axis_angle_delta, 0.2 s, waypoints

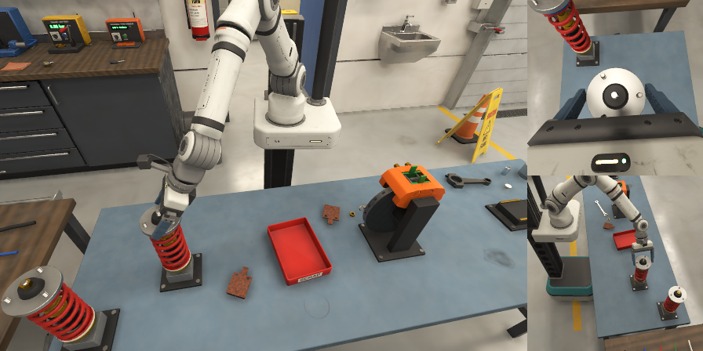R 602 -356 1019, 12 -56 -82, -98 -21 0, 99. Base. Camera 1017 -105 1528, -74 1 -67, 1 100 1

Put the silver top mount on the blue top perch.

position: 0.0 0.0 -0.1; rotation: 0.07 -0.26 -0.96 0.3; gripper: 11.0
base: 0.0 0.0 0.0
